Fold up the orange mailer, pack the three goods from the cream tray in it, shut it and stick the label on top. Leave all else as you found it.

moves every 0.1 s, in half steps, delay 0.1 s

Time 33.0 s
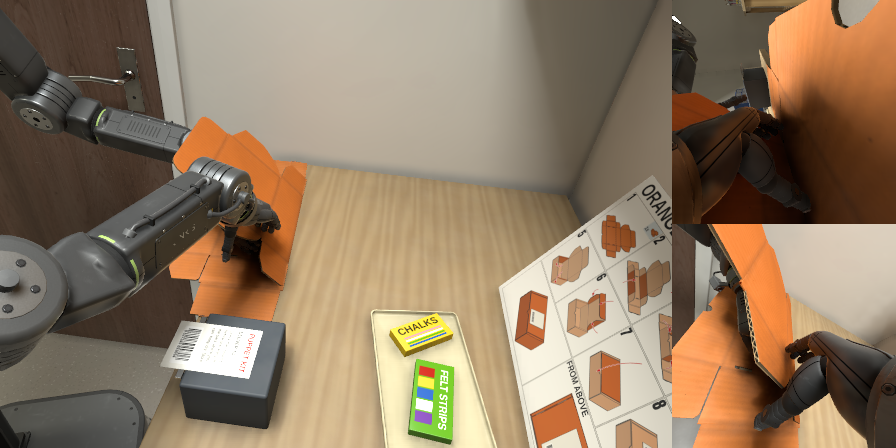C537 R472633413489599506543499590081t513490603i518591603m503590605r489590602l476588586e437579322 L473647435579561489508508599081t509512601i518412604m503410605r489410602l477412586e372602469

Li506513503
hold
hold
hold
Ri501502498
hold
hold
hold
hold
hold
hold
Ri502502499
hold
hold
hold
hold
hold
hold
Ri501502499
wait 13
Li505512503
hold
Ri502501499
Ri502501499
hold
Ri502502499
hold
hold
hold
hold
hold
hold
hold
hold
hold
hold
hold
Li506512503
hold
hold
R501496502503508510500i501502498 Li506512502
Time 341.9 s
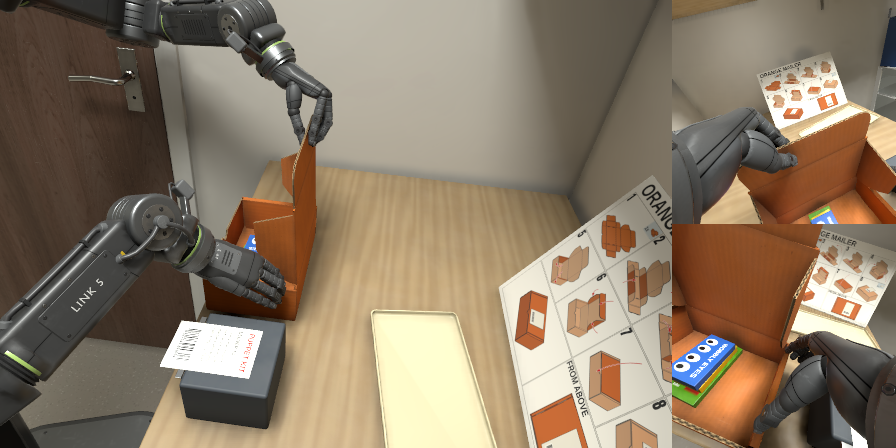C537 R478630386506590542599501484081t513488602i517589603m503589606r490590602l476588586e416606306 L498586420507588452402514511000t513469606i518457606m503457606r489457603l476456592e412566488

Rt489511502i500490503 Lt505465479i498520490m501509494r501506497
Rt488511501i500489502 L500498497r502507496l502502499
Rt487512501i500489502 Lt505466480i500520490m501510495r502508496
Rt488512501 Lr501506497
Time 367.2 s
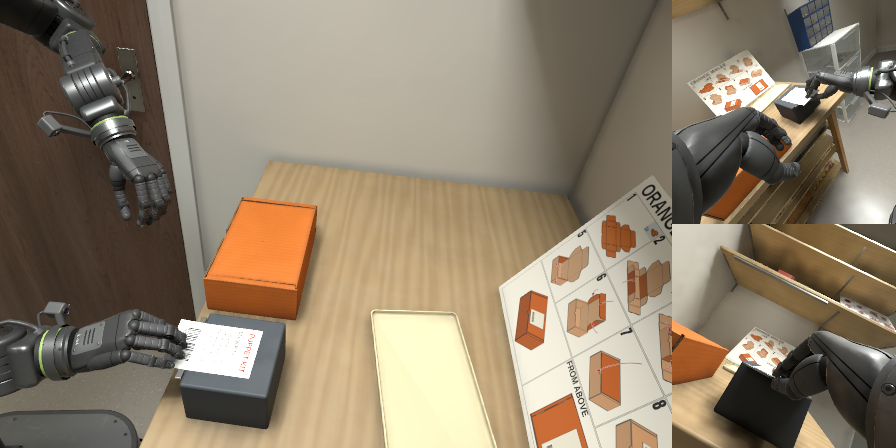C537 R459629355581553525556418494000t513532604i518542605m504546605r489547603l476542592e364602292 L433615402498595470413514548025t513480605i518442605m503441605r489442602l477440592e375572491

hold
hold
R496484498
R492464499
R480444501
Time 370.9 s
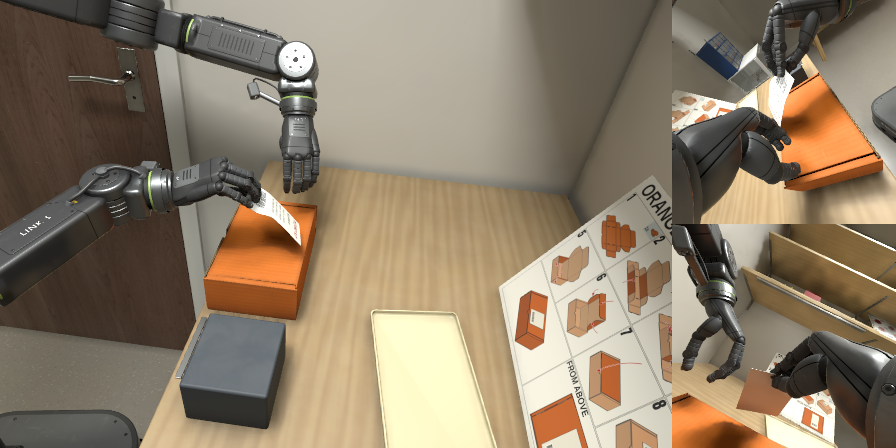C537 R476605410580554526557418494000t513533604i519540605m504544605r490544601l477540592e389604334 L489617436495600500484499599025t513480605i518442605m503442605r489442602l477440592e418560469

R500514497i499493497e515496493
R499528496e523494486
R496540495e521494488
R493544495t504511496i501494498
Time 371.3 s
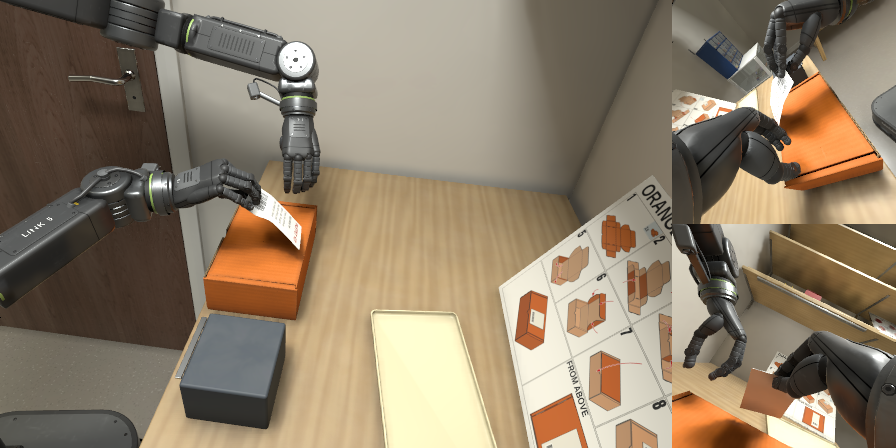C537 R477608410580554526557418494000t512532605i516540605m504543605r490544601l477540592e391604333 L489617436495600500484499599025t513480605i518442605m503442605r489442602l477440592e418560469

R485542497501500494500
R477540498498500488500 L496500493
R472540500499498483500 L492508462
R472540500497498481500 L487518425
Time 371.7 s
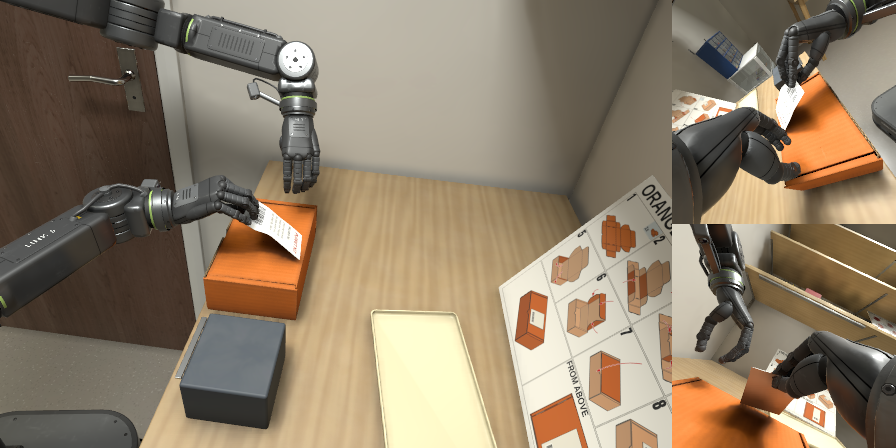C537 R475615410582551526554416494000t513533604i519540605m504544605r490544601l477540592e391604332 L489617436495600500484499599025t513480605i518442605m503442605r489442602l477440592e418560469

R472542500498498478500 L484528396
R474542501498500478500e516494513 L482532382
R477544501499500480500e524490519 L478538380
R482542500497500481500e529486522 L476540390500500500500
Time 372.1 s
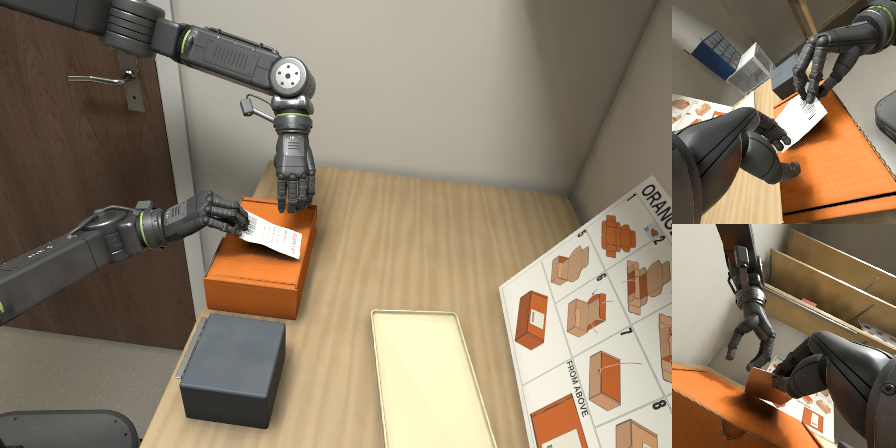C537 R471621410587542526544410496000t513533604i519540605m504544605r490544601l477540592e393603333 L487621421495600501484499599025t513480605i518442605m503442605r489442602l477440592e419565464

R489532499e521488519 L480530420
R493516498499500493500e513492513 L486516455
Re507498505
hold
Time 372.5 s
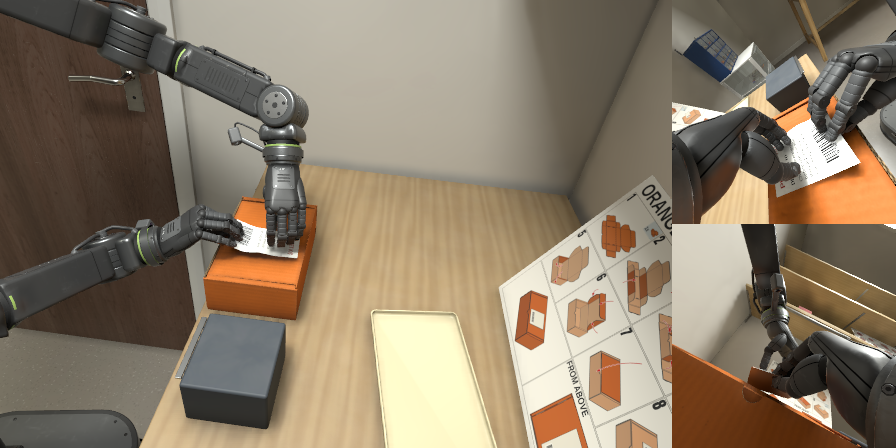C537 R469626410590535525538407496000t513533604i519540605m504544605r490544601l477540592e395602336 L484626409495600501484498599025t513480605i518442605m503442605r489442602l477440592e419567461

hold
hold
R499498498
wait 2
R496496498
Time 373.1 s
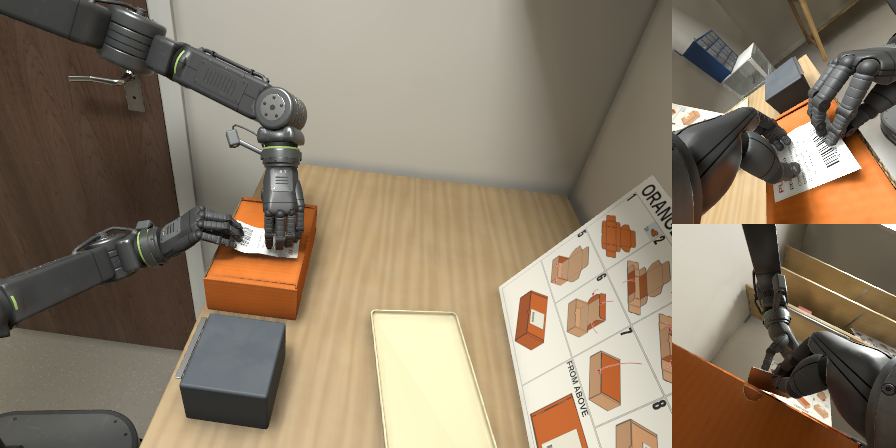C537 R469626410590536525538407496000t513533604i519540605m504544605r490544601l477540592e395602335 L484626409495600500484499599025t513480605i518442605m503442605r489442602l477440592e419567461

hold
hold
hold
L497506497
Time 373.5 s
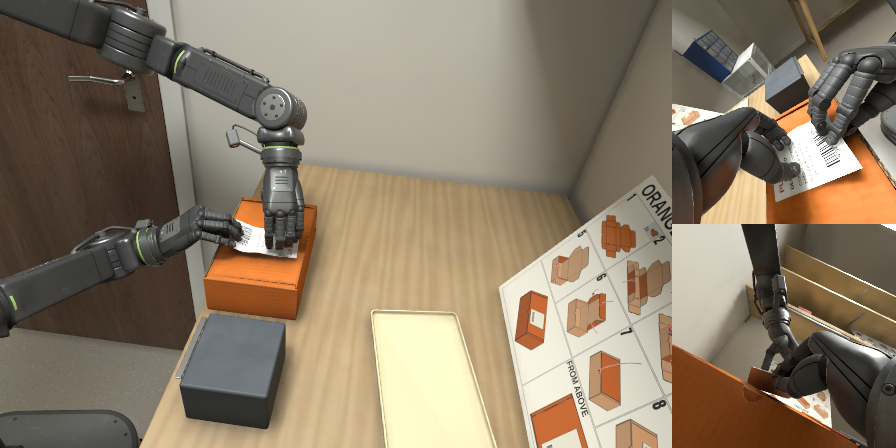C537 R469626410590536525538407496000t513533604i519540605m504544605r490544601l477540592e395602335 L484626409495600500484499599025t513480605i518442605m503442605r489442602l477440592e419567461

L499512498
L500518497
L500518497
L499518496
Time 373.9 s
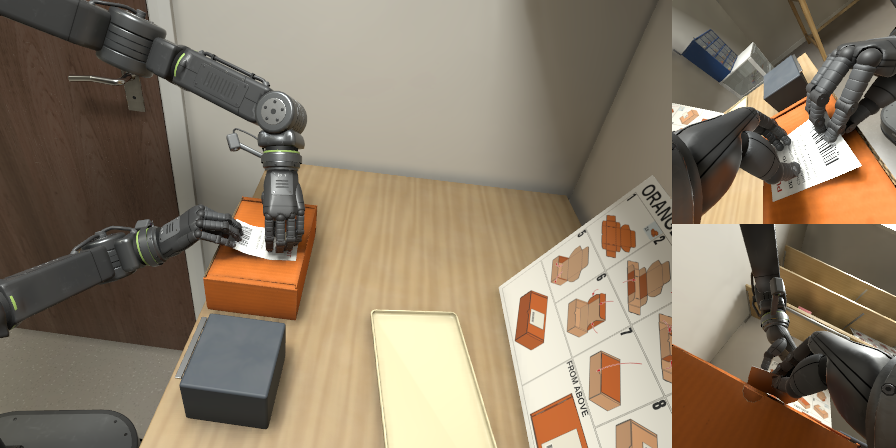C537 R469626410590536525538407496000t513533604i519541605m504543605r490544601l477540592e395602335 L484628409495600500484499599025t513480605i518443605m503442605r489442602l477440592e419568460

R499498498 L499520498
Rt503512496i498492497m500497498 L497518500
Rt503515495i498491496 Lt499499500
Rt504517494i498490496 Lt499498500i500499500
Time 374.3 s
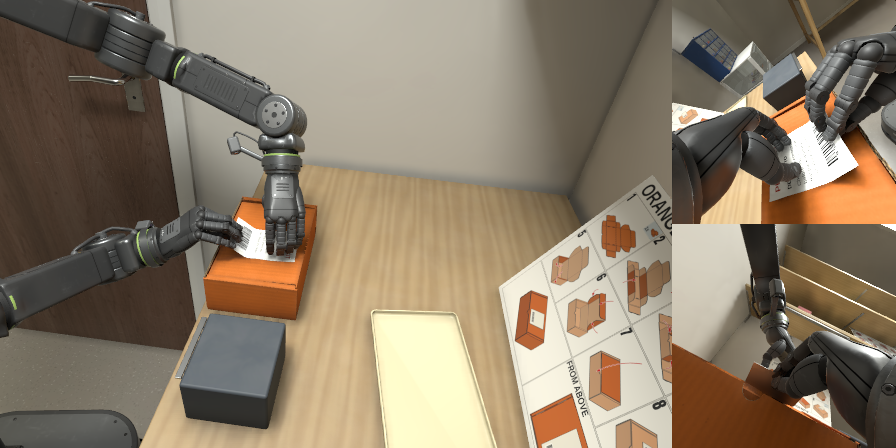C537 R469626410590536525538407496000t513532605i518541605m504541604r490544601l477540592e396602335 L485629409495600500484499599026t513481604i518443605m503442604r489442602l477440592e419569459

Rm500499499 Lm500499501
hold
Lm500498501
Rt501509497i498495498 Lt499493499i500502500m500500501
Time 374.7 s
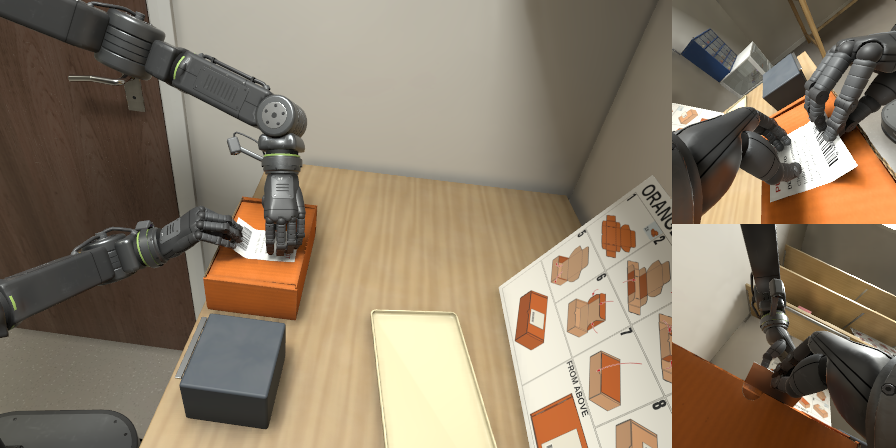C537 R469626410590536525538408496000t514532605i519541605m504542604r490544601l477540592e396602335 L485629409495600500484499599026t514481605i518443605m503442604r489442602l477440592e419569459

R498492501t499500500i500501500m500500501 Lt500489497i500504499m500501500
R498490501t500499500m500501500r500501500l500501500e507498496 Lt500487497i500505499
R497488500t501499500i501502501m500502500r500502500l500502500e509498495
R497490500t501500499i501504501m500503500r500503500l500503500 Lt499507502i500498501m500498502
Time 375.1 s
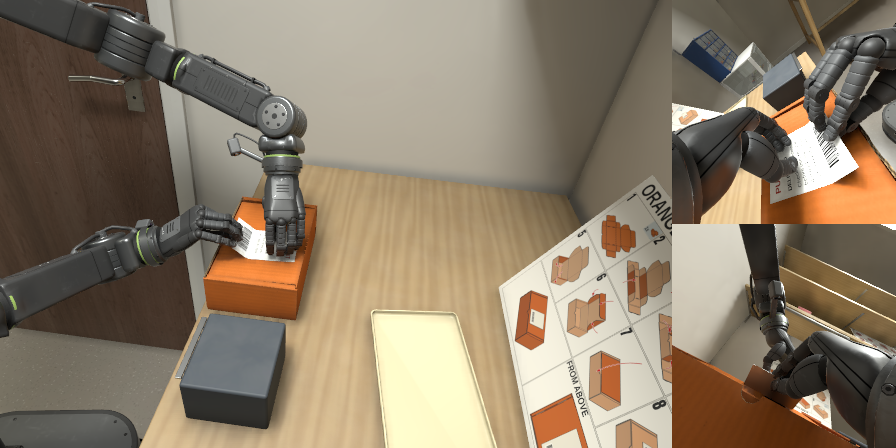C537 R469625410590536525538407496001t513527606i519540605m504542604r490545601l477541592e396602335 L485629408495600500484500599012t514470602i518445604m504445603r489442602l477440592e419569458

R497490500t501500499i500505501m500504500r500504500l500504500 Li500497501
R493490501t500495499i500513501m500509501r500508500l499512500 Li500496502m500496503
R488492502t500493498i500516501m500512501r500511501l499513500 Lt499508502m500496503
R481496503t500494498i499510499r500508501 Lt499508502i499496502m499496503
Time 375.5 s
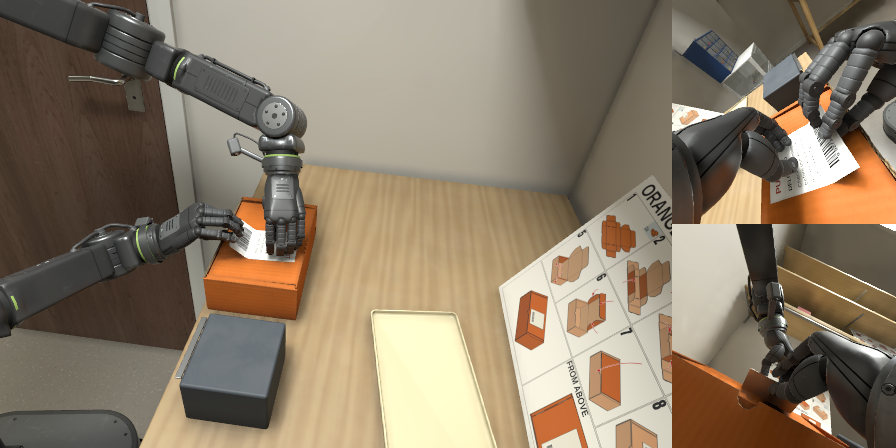C537 R469624410590535525538407496018t512519605i519549606m504551605r490553602l477551592e396602334 L485629408495600499484500599019t513475604i518444605m504444604r489442602l477440592e419569459

R478498502t501498498i499507499l500507500 Lt499508501i499495501m499495503
R473498502t501502498m499502500
R471496503t502504498 Lt500507501
R471496503500500500500t503505498l500501500 Lm500494503
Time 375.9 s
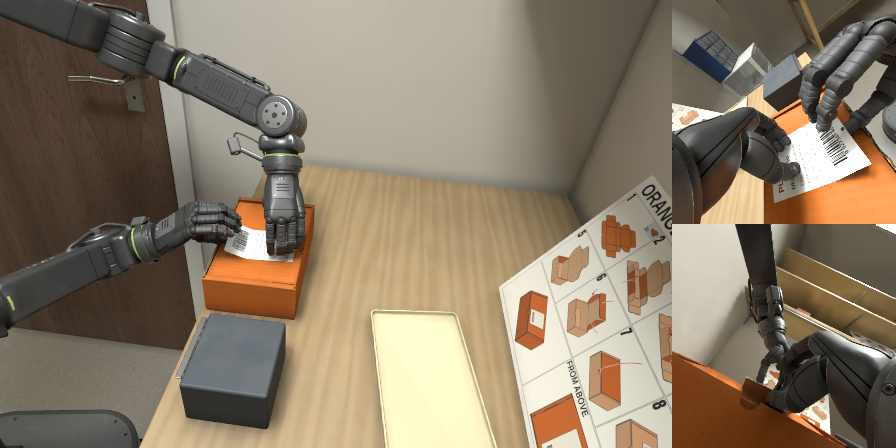C537 R466624410590535525537407496029t510515604i518556605m503556605r490557602l477558592e395602334 L485629408495600499484500599025t513481605i517442606m503444604r489442602l477440592e419569459

R471496503t504506499 Lt499503500
R464490494 Li500497500m499493503
R448478478t505507499e465518459 Lt498501500m499492503
R443466457t505507500e458520431 Lt498499500
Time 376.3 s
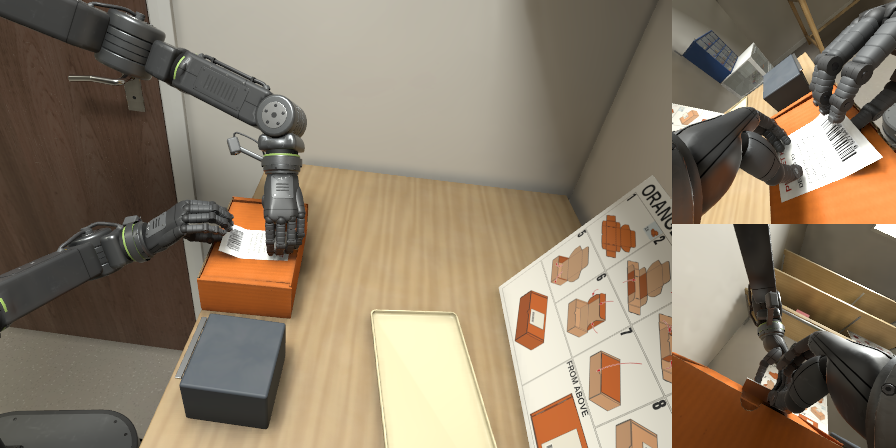C537 R461623410590535525537407497025t513519603i518556605m503556605r490557602l477558592e393603331 L485629409496600499484500599029t513483605i517440605m503444604r489442602l477440592e419569459

R455462431t500503501 Lt498498500i501499500m499492503
R471462415 Lt499498500i501500500
R479462406 Li501501500m500492503
R482462403 Lt499497499i500502500
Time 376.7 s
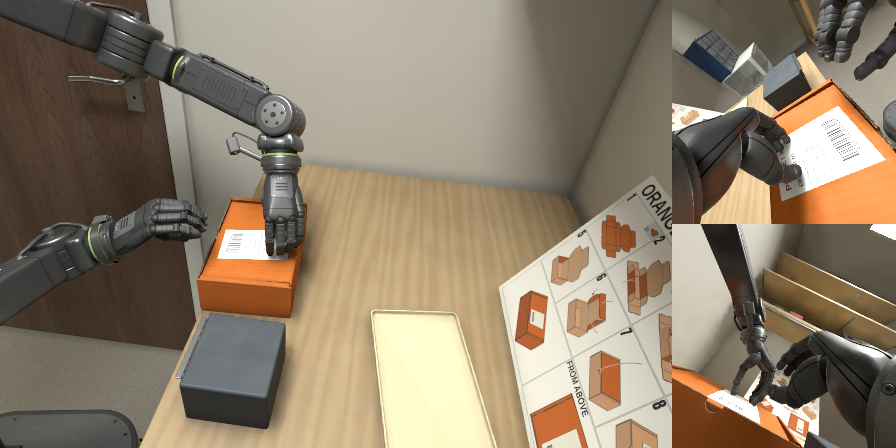C537 R455617398590536525538408497022t513522604i518556605m503556605r490557602l477558592e387605317 L484629409496600500484500599029t513483605i518440605m503443604r489442602l477440592e419569459

R482462403
R484468419 Lt499496499
R489478446 Li500502500m500490504
Lt501499500i500503500
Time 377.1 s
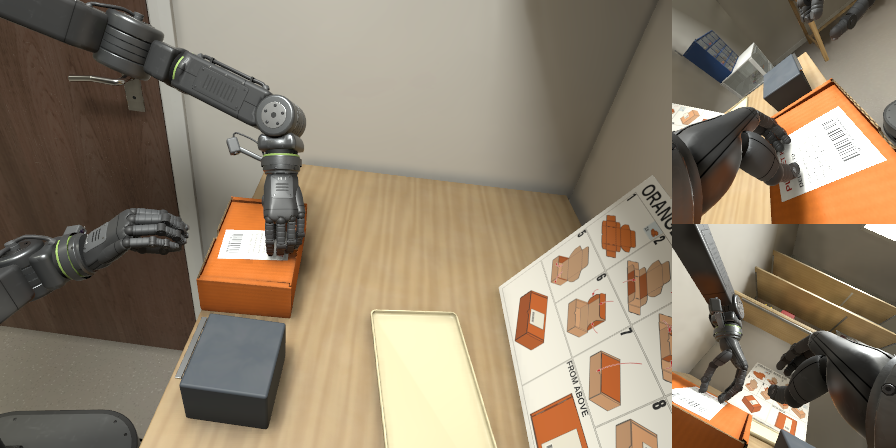C537 R452612385590536525538407496022t513522604i518556605m503556605r490557602l477558592e384604303 L485629408496600499484500599025t512479604i518440605m503444604r489442602l477440592e419569459

hold
Lm500489504
Lm500488504
Li499503500
Li499504500m500487504
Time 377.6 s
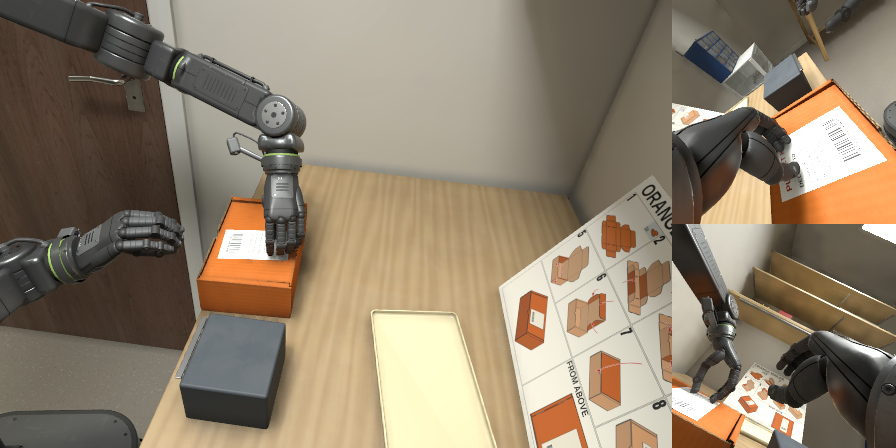C537 R452611384590535525537407496022t513522604i518556605m503556605r490557602l477558592e384604302 L485629408496600499484500599025t513479604i518441606m503443605r489442602l477440592e419569459

R502502499
R503502500
Lm500487504
Li499504499m500486504
hold
Li499505499
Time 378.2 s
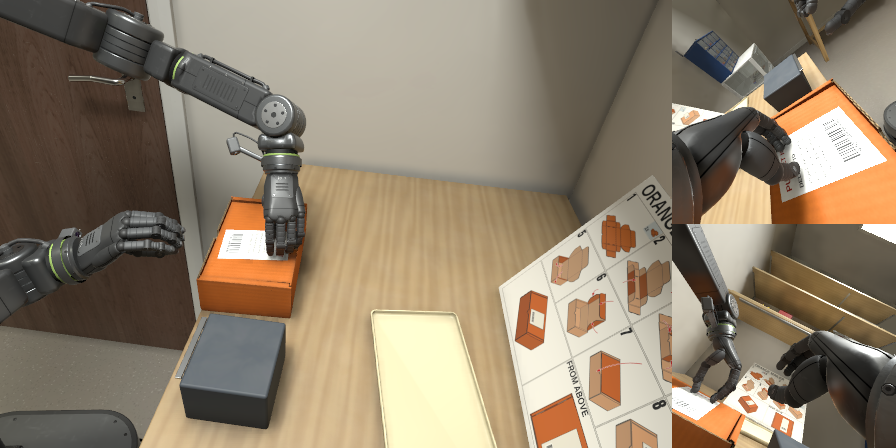C537 R452611384590535525537407496022t513522604i518556605m503556605r490557602l477558592e384604302 L485629409496600499484500599024t513479604i517443605m504443604r489442602l477440592e419569459

Li500502500
R500504503 L497514500i501498500m499486505
R495522525499492506500 L497504500
R488544551500486513500 L497494500
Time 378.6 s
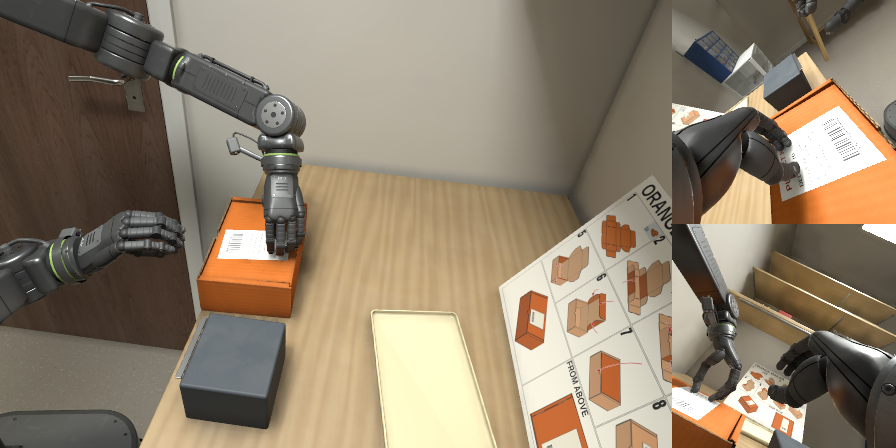C537 R452612385590536526538407497022t513522604i518556605m503556605r490557602l477558592e384604303 L485629409496600499484500599024t513479604i518444605m504442605r489442602l477440592e419569459

R485560572500478518500 L497484500i500498500m499486505
R481568581500476521500 L492478499
R478568583500476521500 L466480500501498502500
R477568585500476521500 L434486503501494502500m500504498e465496561
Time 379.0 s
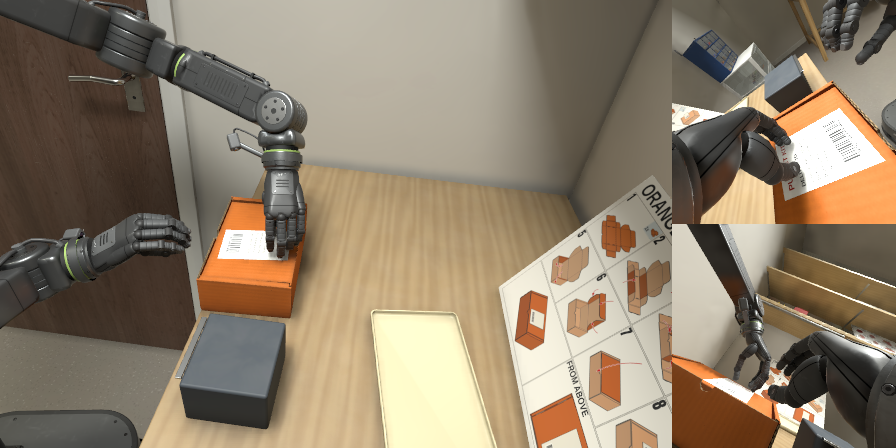C537 R450623397582544536547412502022t513522604i518556605m503556605r490557602l477558592e385605310 L484627409495600500484499599031t513479604i518442605m503429610r489442602l477440592e418568461

R478566586500476521500 L410494505500492500500m501511496
R481564584498478520500 L403500506500492500500m501511496
R492556575499484514500 L426512505m500508497
R503548566 L457520502
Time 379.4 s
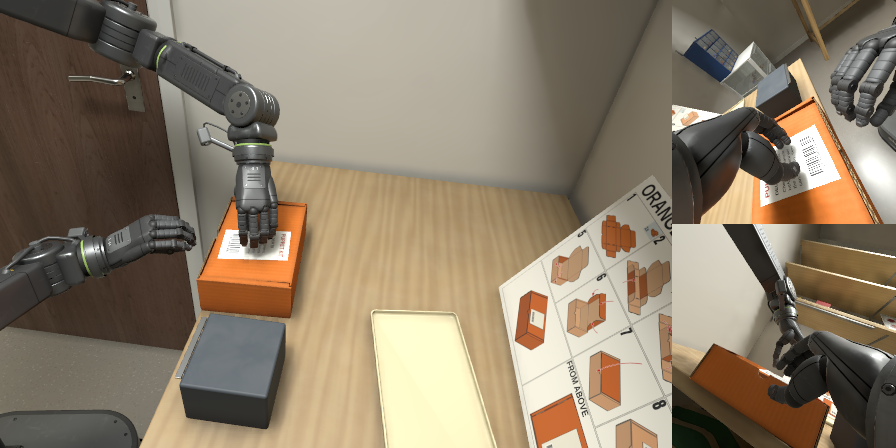C537 R447633411573552544555417508022t513522604i518556605m503556605r490557602l477558592e386606320 L471626410496600501479499598026t513479604i518442605m503440605r489442602l477440592e410568473

R510540559 L483528498m500502500
R512534552500498503500 L495528497
R508524538 L497522497
hold
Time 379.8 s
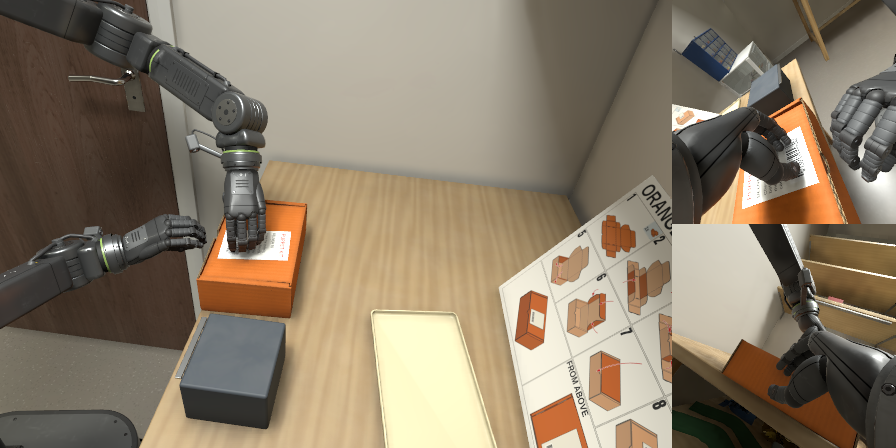C537 R449639420571553546556418509022t513522604i518556605m503556605r490557602l477558592e388605331 L469630409496600500479499598024t513479604i518442605m503443604r489442602l477440592e409570473

Lm500498501
Lm500498502
Li500500501m500497502
Lt500501501
L496506501
L496496501m500496503
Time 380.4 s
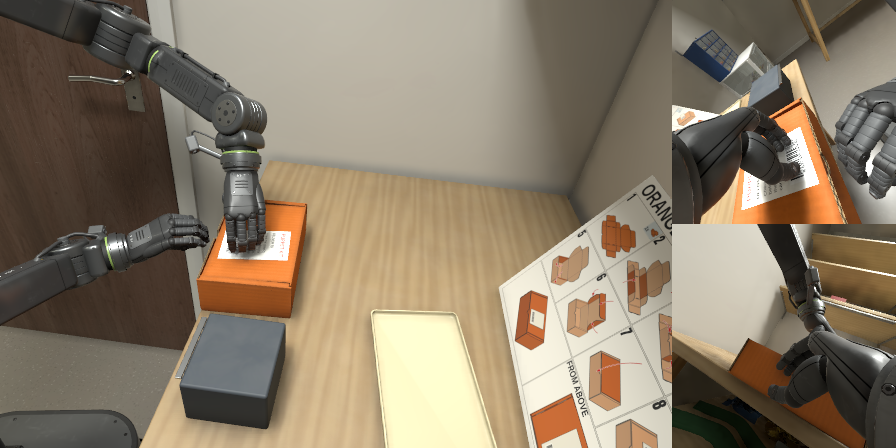C537 R449640421571554546557418509022t513522604i518556605m503556605r490557602l477558592e388605332 L469630409496600499479500598024t513479605i517442605m503443604r489442602l477440592e409570473

R504500499 L496486501
R514500498 L497478500m500496502
R524498498 L495460509
R530498496 L492440530m500500499
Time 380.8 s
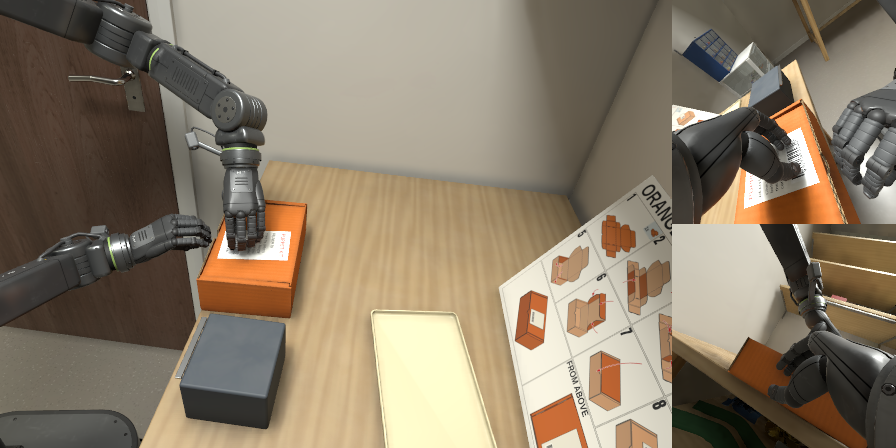C537 R451640421571554546557418509022t513522604i518556605m503556605r490557602l477558592e389604333 L469627410495600500479499598027t512480605i518442606m503439607r489442602l477440592e408569474

R535498495 L489432559m500502499
R535498495 L491440583
R536498496r499500500 L492454600
R536500496e532488507 L495462609e466466547
